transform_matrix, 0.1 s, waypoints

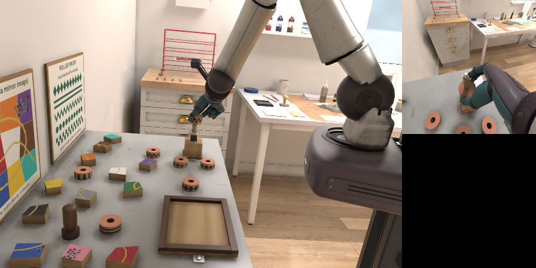R 521 -227 147, 58 -11 -81, -20 -98 0, 41, tips 16 18 125, 23 74 125, 7 75 125, -10 43 56, -22 42 51. Base. Camera 191 792 453, 27 -91 -33, -94 -32 9
matrix: 0.791 -0.196 0.579 0.521 -0.160 -0.981 -0.113 -0.227 0.590 -0.003 -0.807 0.147; gripper: 0.041; thumb: 0.016 0.018 0.125; index: 0.023 0.074 0.125; middle: 0.007 0.075 0.125; ring: -0.010 0.043 0.056; little: -0.022 0.042 0.051
base: 0.000 0.000 0.000

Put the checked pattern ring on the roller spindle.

matrix: 0.787 -0.210 0.580 0.521 -0.167 -0.978 -0.126 -0.227 0.594 0.002 -0.804 0.110; gripper: 0.028; thumb: 0.016 0.017 0.124; index: 0.024 0.075 0.125; middle: 0.006 0.076 0.125; little: -0.021 0.042 0.051
base: 0.000 -0.001 0.000
